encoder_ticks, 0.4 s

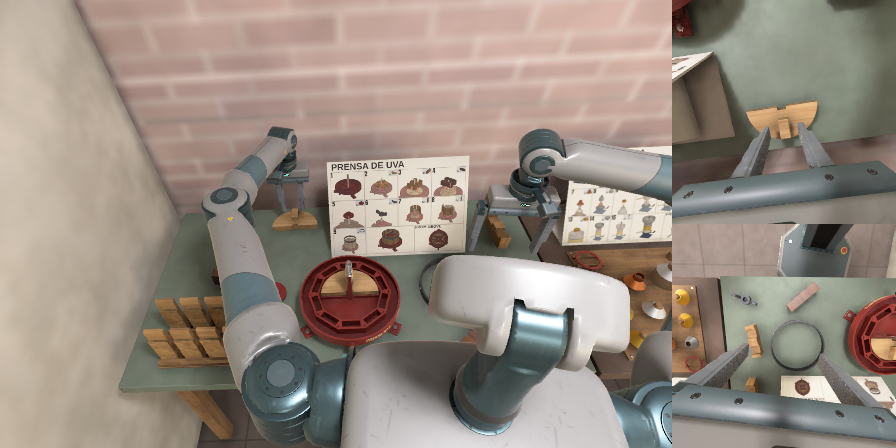R joints 103 40 -86 119 104 -95 80, 500 -165 249, 0 0 -100, 0 100 0, 128. L joints 86 34 -91 46 -90 85 -160, 780 413 79, 0 0 -100, -14 99 0, 50. Torso joints 653. Base. Camera -113 122 925, 69 12 -71, 12 -99 -5
3218,2502,1065,3406,3236,963,2964,128,3032,2436,1007,2576,1025,3018,233,50,653,0,0,2048

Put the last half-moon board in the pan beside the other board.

3218,2502,1065,3406,3236,963,2964,128,3009,2427,1007,2558,1021,2995,224,50,653,0,0,2048
